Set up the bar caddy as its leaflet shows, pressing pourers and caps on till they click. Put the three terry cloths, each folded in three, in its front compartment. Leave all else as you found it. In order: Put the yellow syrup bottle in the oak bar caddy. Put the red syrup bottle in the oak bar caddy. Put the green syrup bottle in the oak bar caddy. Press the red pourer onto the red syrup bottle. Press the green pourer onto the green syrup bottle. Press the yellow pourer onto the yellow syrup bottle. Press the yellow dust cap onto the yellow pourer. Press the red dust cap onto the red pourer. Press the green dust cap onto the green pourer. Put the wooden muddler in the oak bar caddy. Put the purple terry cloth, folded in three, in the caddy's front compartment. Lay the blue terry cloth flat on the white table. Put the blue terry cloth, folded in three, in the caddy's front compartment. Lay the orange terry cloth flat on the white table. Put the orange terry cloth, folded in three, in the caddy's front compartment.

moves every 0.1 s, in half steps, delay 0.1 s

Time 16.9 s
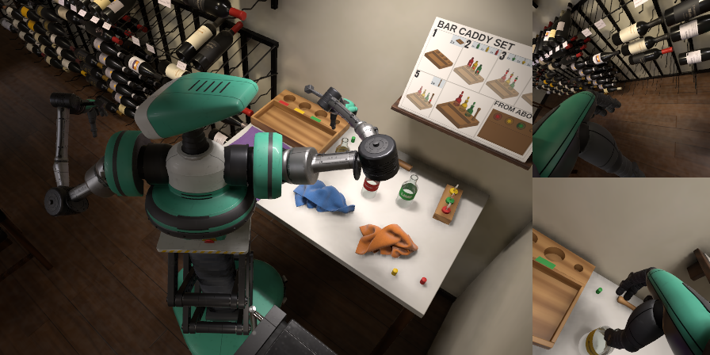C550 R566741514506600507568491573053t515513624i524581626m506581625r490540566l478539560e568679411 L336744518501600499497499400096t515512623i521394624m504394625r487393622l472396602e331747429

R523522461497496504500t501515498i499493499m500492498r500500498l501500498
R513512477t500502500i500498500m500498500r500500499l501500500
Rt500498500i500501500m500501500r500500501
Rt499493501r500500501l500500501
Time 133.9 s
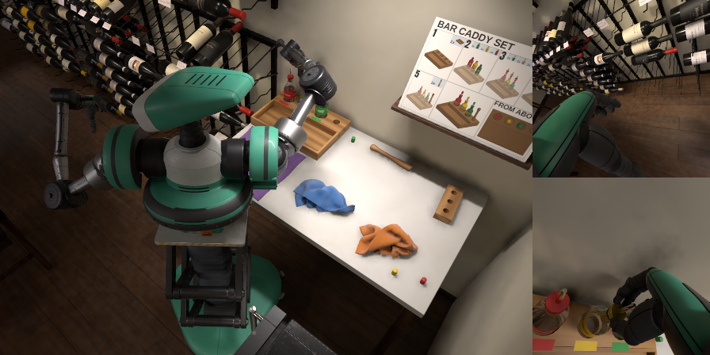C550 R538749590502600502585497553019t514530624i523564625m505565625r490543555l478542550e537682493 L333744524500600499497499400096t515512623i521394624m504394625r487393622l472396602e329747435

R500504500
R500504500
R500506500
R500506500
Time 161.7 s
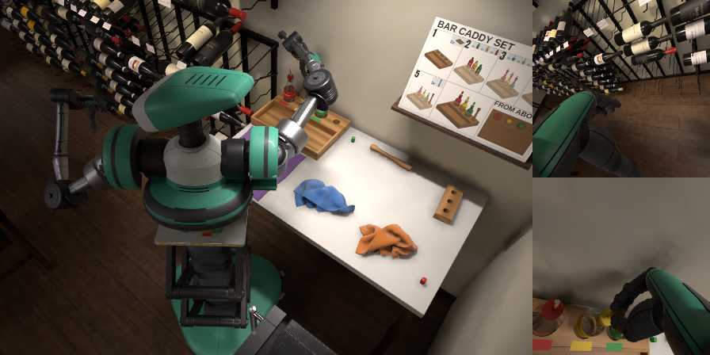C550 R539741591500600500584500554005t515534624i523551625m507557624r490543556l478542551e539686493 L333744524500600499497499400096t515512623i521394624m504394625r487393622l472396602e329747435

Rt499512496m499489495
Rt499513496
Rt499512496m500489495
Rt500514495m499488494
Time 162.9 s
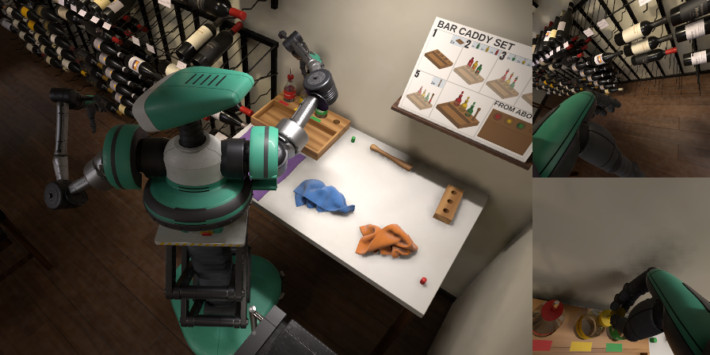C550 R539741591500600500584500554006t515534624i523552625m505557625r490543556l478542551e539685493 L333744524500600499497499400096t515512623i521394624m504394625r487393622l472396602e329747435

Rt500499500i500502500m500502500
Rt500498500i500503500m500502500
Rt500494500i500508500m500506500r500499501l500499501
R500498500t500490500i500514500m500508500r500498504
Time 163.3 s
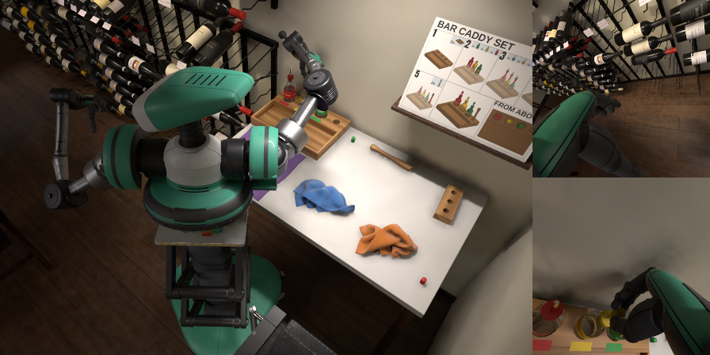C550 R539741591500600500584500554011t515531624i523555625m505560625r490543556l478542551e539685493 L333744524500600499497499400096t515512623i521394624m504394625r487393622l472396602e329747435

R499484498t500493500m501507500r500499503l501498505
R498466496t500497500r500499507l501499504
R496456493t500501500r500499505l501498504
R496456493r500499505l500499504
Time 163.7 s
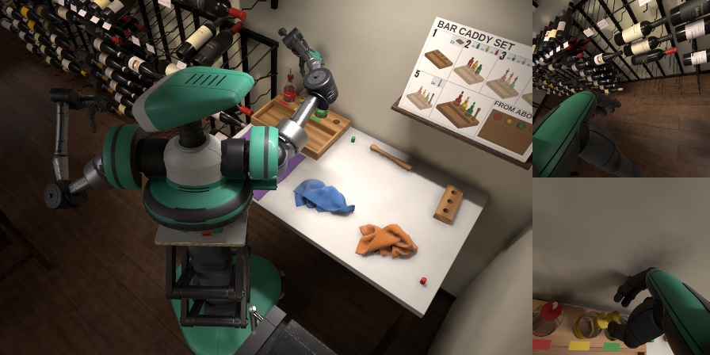C550 R539737590500600500584500554029t515524624i523568625m506568625r490541562l479540555e539684493 L333744524500600499497499400096t515512623i521394624m504394625r487393622l472396602e329747435

R497472495r500500502l500500504
Rr500500502
hold
R500500500
R500498496i501501500m500501500
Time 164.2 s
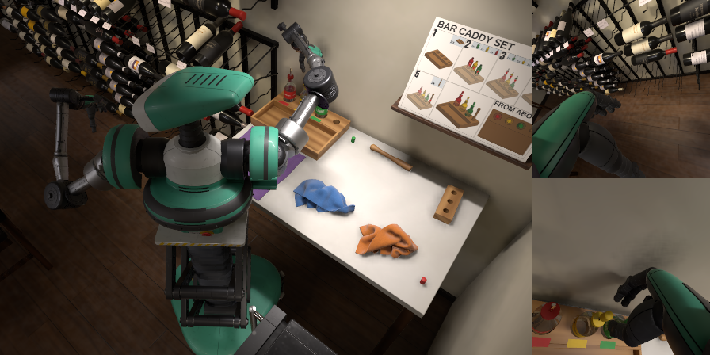C550 R538732589500600500584500554028t515525624i523568625m506568625r490540566l478539559e539682492 L333744524500600499497499400096t515512623i521394624m504394625r487393622l472396602e329747435

R496496475
R492494454500502500500i500501500
R492494441
R494494436498504501500
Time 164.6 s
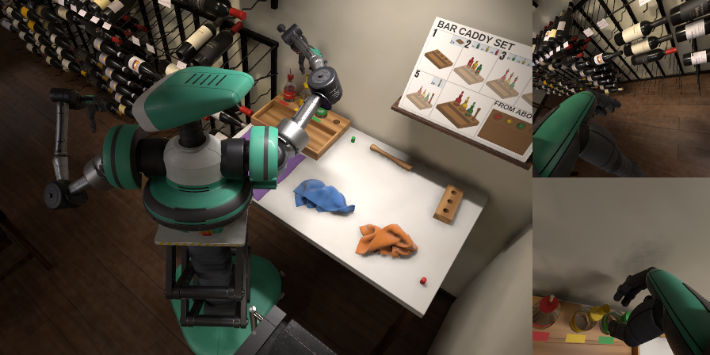C550 R538731585500600500585500553029t515525624i524569625m506569625r490540566l478539560e543680488 L333744524501600499497499400096t515512623i521394624m504394625r487393622l472396602e329747435

R497494434498504501500
R502496434498504501500
R513498434498504501500e543510453
R525500435498506501500
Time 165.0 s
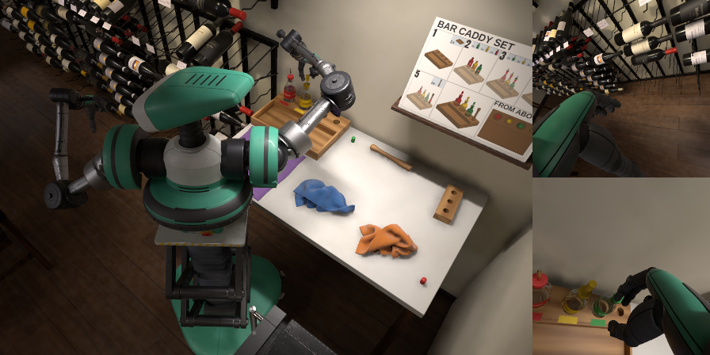C550 R537730571500600501586500551029t515525624i523569625m506569625r490540566l478539560e552679479 L333744524501600499497499400096t515512623i521394624m504394625r487393622l472396602e329747435

R533502433498506501500
R537504431498508501500
R538508431498510501500
R541510427498510501500
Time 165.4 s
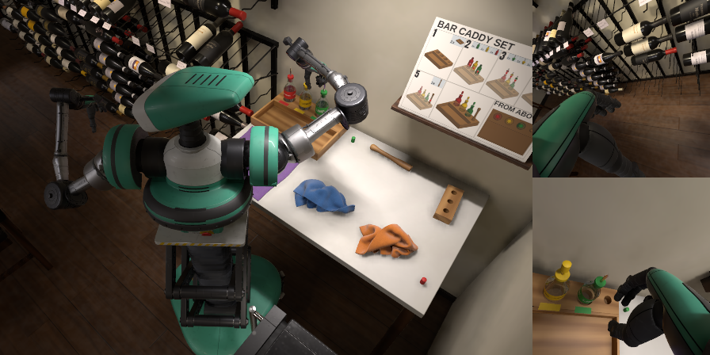C550 R544730557500600501588500547029t515525624i523569625m506569625r490540566l478539560e561682468 L333744524501600499497499400096t515512623i521394624m504394625r487393622l472396602e329747435

R545512422497508499500
R547514421497508499500
R550518418498510501500
R551518417498512501500
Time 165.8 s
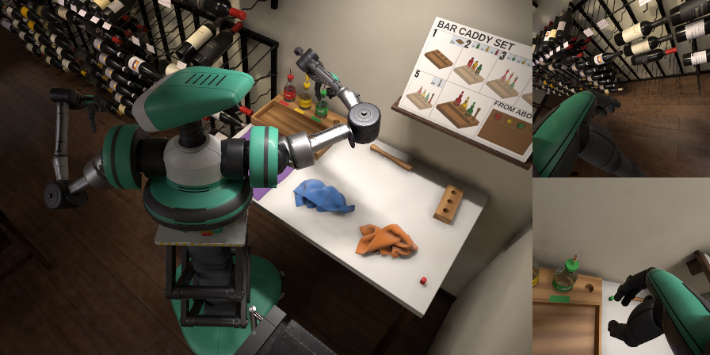C550 R553733541500600500591500541029t515525624i523569625m506569625r490540566l478539560e569690454 L333744524501600499497499400096t515512623i521394624m504394625r487393622l472396602e329747435

R552520414498510501500
R554520413497510499500
R555520411497510499500
R555520411499512498500e488582421
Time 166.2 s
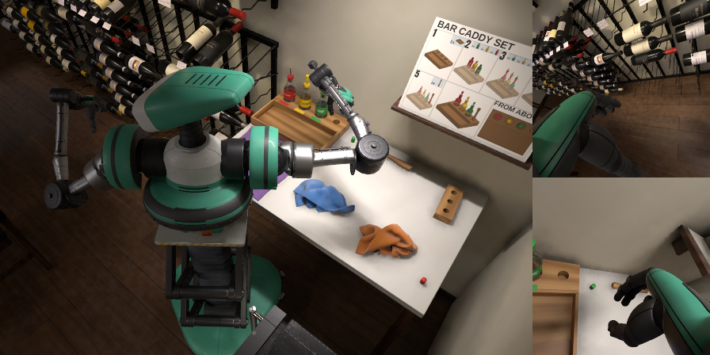C550 R564736524499600500594500534029t515525624i523569625m506569625r490540566l478539560e572707437 L333744524501600499497499400096t515512623i521394624m504394625r487393622l472396602e329747435

R558520411500512500500e479574421
R559518411497512499500
R559518411497512499500
R560518412497512499500
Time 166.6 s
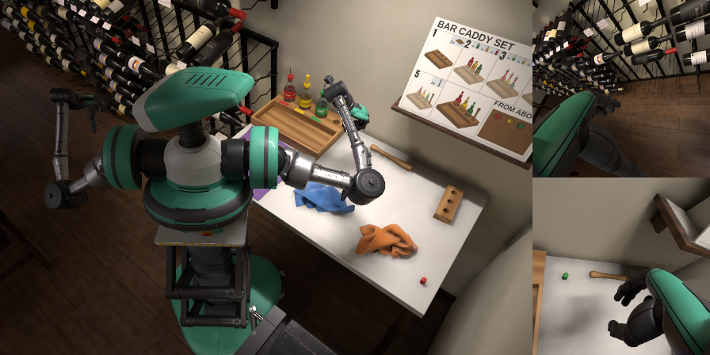C550 R576740505499600501597500526029t515525624i523569625m506569625r490540566l478539560e568724420 L333744524501600499497499400096t515512623i521394624m504394625r487393622l472396602e329747435

R565518412498512501500
R565518412500512500500e455536435
R565518412499512498500e455528440
R565516412499512498500e456524446
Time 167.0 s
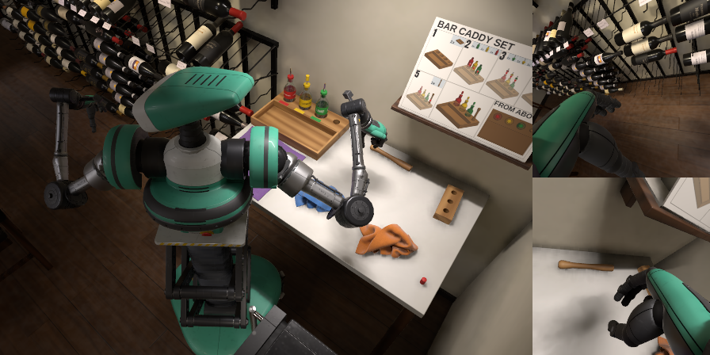C550 R592744484499600501599501516029t515525624i523569625m506569625r490540566l478539560e557736403 L333744524500600499497499400096t515512623i521394624m504394625r487393622l472396602e329747435

R563518413500512500500e458522454
R561518414500512500500e461518459
R560520417499512498500e464514465
R559520418499512498500e466510470
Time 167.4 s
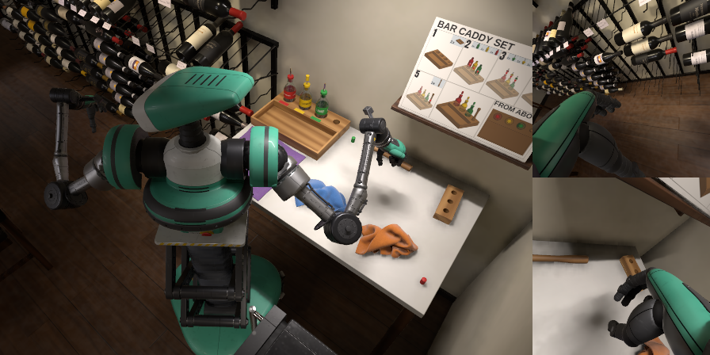C550 R604747468499600500600501509029t515525624i523569625m506569625r490540566l478539560e551739396 L333744524501600499497499400096t515512623i521394624m504394625r487393622l472396602e329747435

R556520417499512498500e468510474
R553522416500514500500e472506476
R546524415500516500500
R538522413499516498500
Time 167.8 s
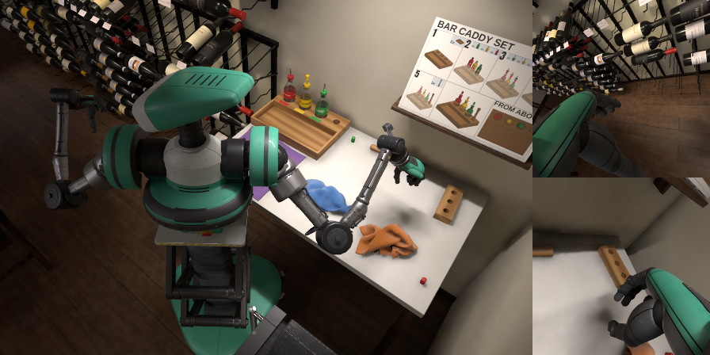C550 R616752451499600500600501500029t515525624i523569625m506569625r490540566l478539560e544741390 L333744524500600499497499400096t515512623i521394624m504394625r487393622l472396602e329747435

R529522408499516498500
R522524408499516498500
R516524406500516500500e465504475
R512524406500516500500
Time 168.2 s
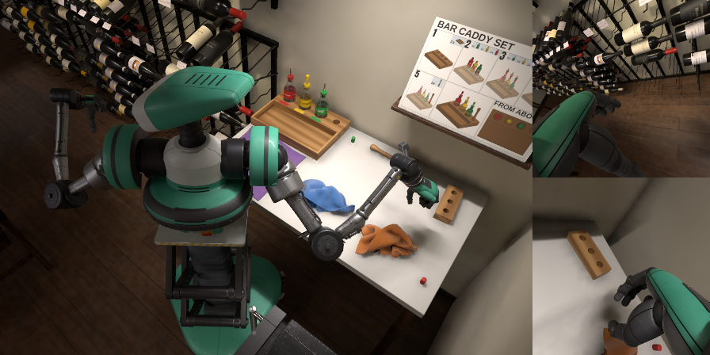C550 R623756432500600500599500488029t515525624i523569625m506569625r490540566l478539560e537743386 L333744524500600499497499400096t515512623i521394624m504394625r487393622l472396602e329747435

R508526410499514498500
R504526412499514498500
R502526418500514500500
R501528420500514500500
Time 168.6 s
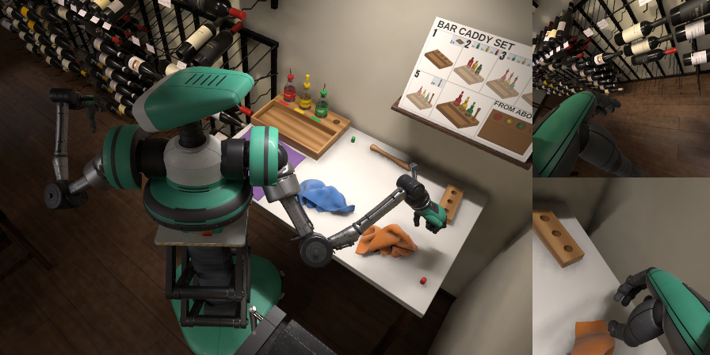C550 R625762412500600500597500478029t515525624i523569625m506569625r490540566l478539560e530744381 L333744524500600499497499400096t515512623i521394624m504394625r487393622l472396602e329747435

R501530428498514501500
R499530433500512500500
R495530437499512498500
R491532439499510498500e472502490
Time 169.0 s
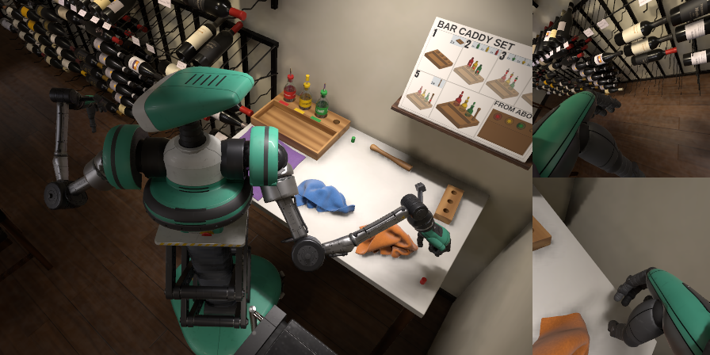C550 R626768397499600500595501468029t515525624i523569625m506569625r490540566l478539560e525746380 L333744524500600499497499400096t515512623i521394624m504394625r487393622l472396602e329747435

R491532444500510500500
R488534447500510500500
R489532452500508500500
R490528458498508501500
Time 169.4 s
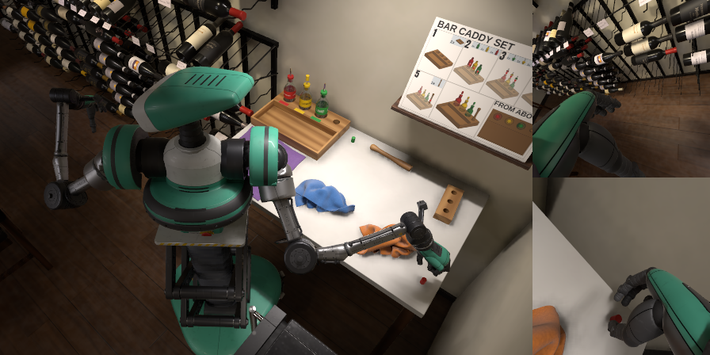C550 R624775384500600501592500461029t515525624i523569625m506569625r490540566l478539560e519747378 L333744524500600499497499400096t515512623i521394624m504394625r487393622l472396602e329747435

R493518474
hold
hold
hold
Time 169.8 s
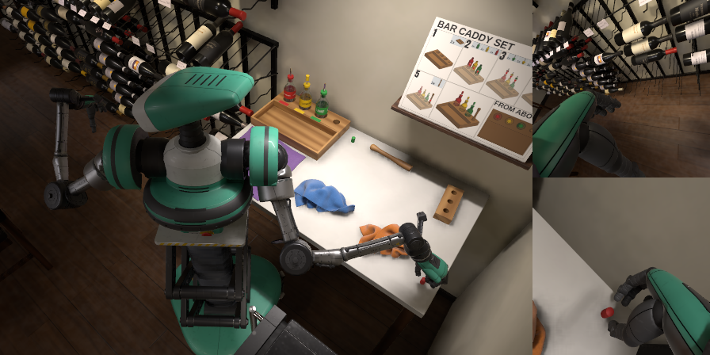C550 R623779378499600500591501458029t515525624i523569625m506569625r490540566l478539560e517748378 L333744524500600499497499400096t515512623i521394624m504394625r487393622l472396602e329747435

R502504504
R505510504
R505514504
R504516503
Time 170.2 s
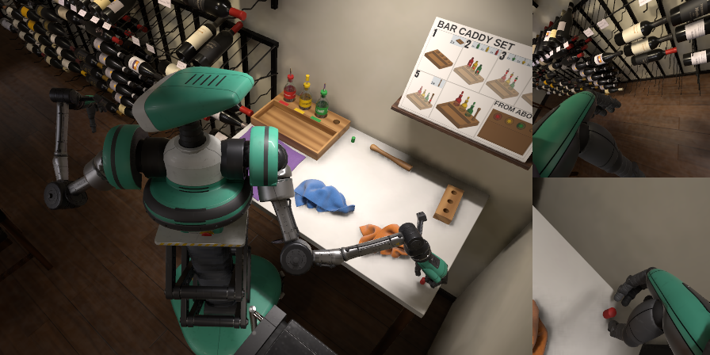C550 R623780379499600500591501458029t515525624i523569625m506569625r490540566l478539560e517748378 L333744524500600499497499400096t515512623i521394624m504394625r487393622l472396602e329747435

R503518501
R500520500
R500518500
R500514500
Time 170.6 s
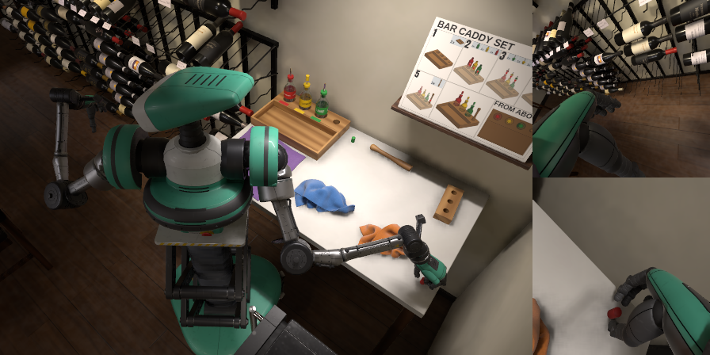C550 R623784379499600500591501458029t515525624i523569625m506569625r490540566l478539560e517749379 L333744524500600499497499400096t515512623i521394624m504394625r487393622l472396602e329747435

R500508500
hold
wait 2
Rt500505500i500496500m500496500
hold
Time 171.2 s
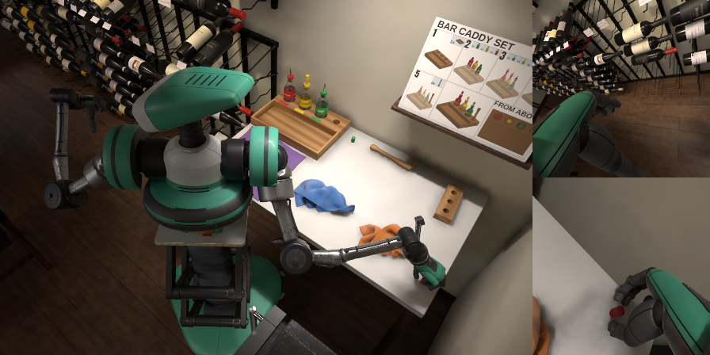C550 R624786379499600500591501458029t515525624i523569625m506569625r490540566l478539560e517750380 L333744524500600499497499400096t515512623i521394624m504394625r487393622l472396602e329747435

Rt500505500i500496500m500496500
Rt500504500i500496500m500495500
Rt500504500i500496500
Rt500504500i500496500m500495500
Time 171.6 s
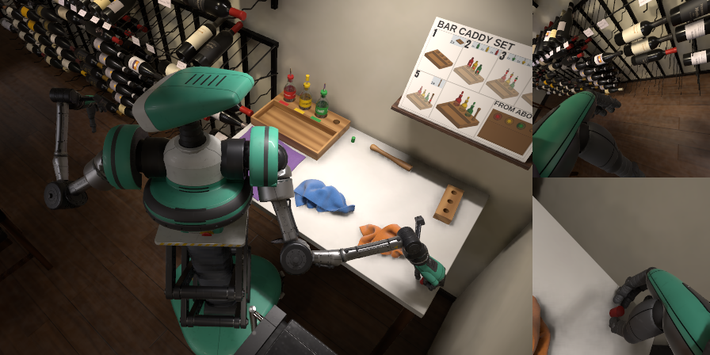C550 R624786379499600500591501458019t515531624i523564625m506564625r490540566l478539560e517750380 L333744524500600499497499400096t515512623i521394624m504394625r487393622l472396602e329747435

Rt500504500i500496500m500495500
Rt500504500i500496500m500495500
Rt500499500i500495500m500501500
Ri500495500
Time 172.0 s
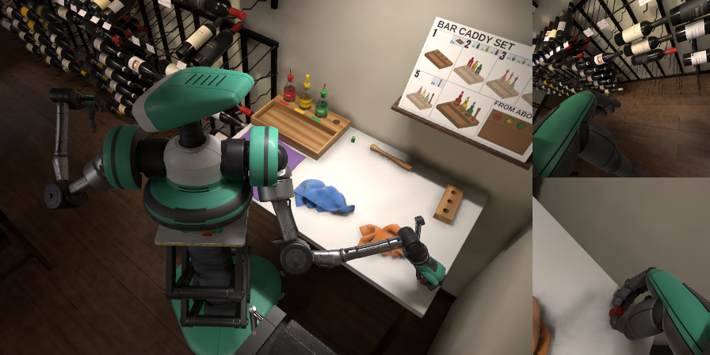C550 R624786379499600500591500458011t515534625i523559625m506560626r490540566l478539560e517750380 L333744524500600499497499400096t515512623i521394624m504394625r487393622l472396602e329747435

Ri500495500
Rt500505499i500499500m500498500
Rt501511497i499498498m500495498r500500498l501500499
Rt502512497i499498498m500495498r500500497l501500497
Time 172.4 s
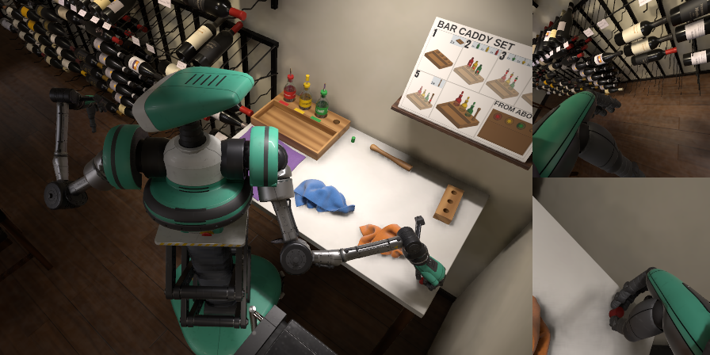C550 R624786379499600500591500458011t515532625i524555626m506561625r490540566l478539560e517750380 L333744524500600499497499400096t515512623i521394624m504394625r487393622l472396602e329747435

Ri499496498m500495498
Rt501511497i499494498m499494498r500500497l501500497
Rt501513496i499493498r500500497
Rm499493497l500500498
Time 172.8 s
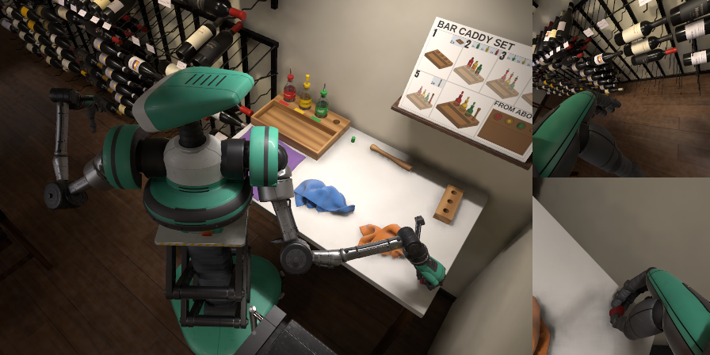C550 R624786379499600500591501458007t515536624i524556625m506559625r490540563l479539557e517750380 L333744524500600499497499400096t515512623i521394624m504394625r487393622l472396602e329747435

Ri498493498m500493497r500500497l500500498
Rl500500498e499512512
R501500502e504536534
Ri499493497r500501498l500501498e510552554
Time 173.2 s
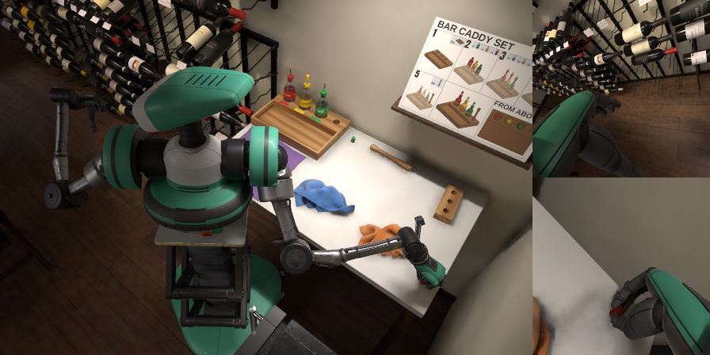C550 R624785379499600500591500458007t515536624i523556625m506559625r490540559l479540554e517751381 L333744524500600499497499400096t515512623i521394624m504394625r487393622l472396602e329747435

R500502504500498500500t502514495i499492497e513556563
Rt502515495m500492497r500501498e514550567
R501502502t502517494i498491497m500491496r500501499l500501499e520544569
R501502502t502518493i497491496e523536571
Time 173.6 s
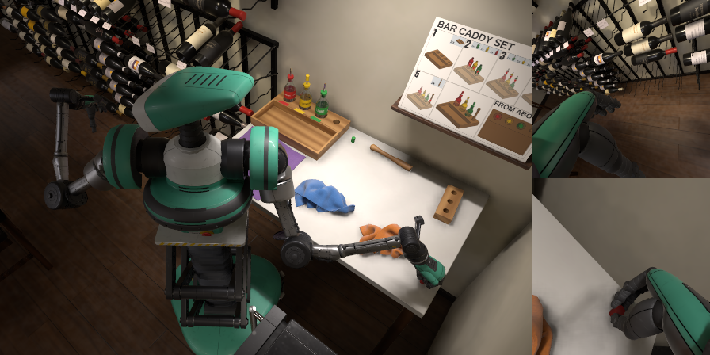C550 R624785379500600500591500459006t515536624i524555625m506559625r490541557l479541552e519761393 L333744524500600499497499400096t515512623i521394624m504394625r487393622l472396602e329747435

R502502504r499501499l500501499e525530575
Ri498491496r499501499e528524576
R502502504e531520576
Re532512576
